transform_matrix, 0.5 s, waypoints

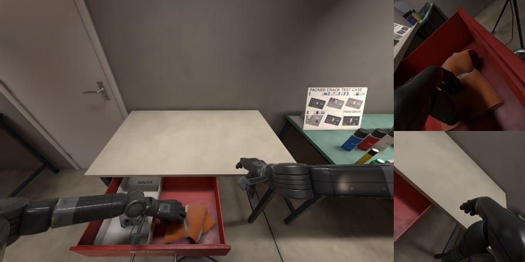R 366 -190 248, 6 1 -100, 99 13 6, 96, tips 15 -13 123, 21 106 124, 4 107 125, -12 107 121, -28 105 102. L 297 96 30, 1 -9 -100, -8 99 -9, 38, tips 15 -20 125, 21 -72 125, 4 -73 125, -12 -75 121, -27 -77 109. Base. Camera 93 -1 712, 78 -1 -63, -2 -100 0
right matrix: -0.133 0.989 0.057 0.366 0.991 0.133 0.008 -0.190 0.001 0.057 -0.998 0.248; gripper: 0.096; thumb: 0.015 -0.013 0.123; index: 0.021 0.106 0.124; middle: 0.004 0.107 0.125; ring: -0.012 0.107 0.121; little: -0.028 0.105 0.102
left matrix: -0.997 -0.082 0.010 0.297 -0.082 0.993 -0.087 0.096 -0.002 -0.087 -0.996 0.030; gripper: 0.038; thumb: 0.015 -0.020 0.125; index: 0.021 -0.072 0.125; middle: 0.004 -0.073 0.125; ring: -0.012 -0.075 0.121; little: -0.027 -0.077 0.109
base: 0.000 0.000 0.000

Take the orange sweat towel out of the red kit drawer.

right matrix: -0.133 0.990 0.056 0.367 0.991 0.133 0.009 -0.190 0.001 0.056 -0.998 0.248; thumb: 0.015 -0.012 0.123; ring: -0.013 0.107 0.121
left matrix: -0.997 -0.081 0.004 0.296 -0.081 0.994 -0.069 0.094 0.002 -0.069 -0.998 0.023; gripper: 0.025; thumb: 0.015 -0.028 0.125; index: 0.021 -0.065 0.125; middle: 0.004 -0.067 0.125; ring: -0.013 -0.068 0.122; little: -0.028 -0.068 0.109
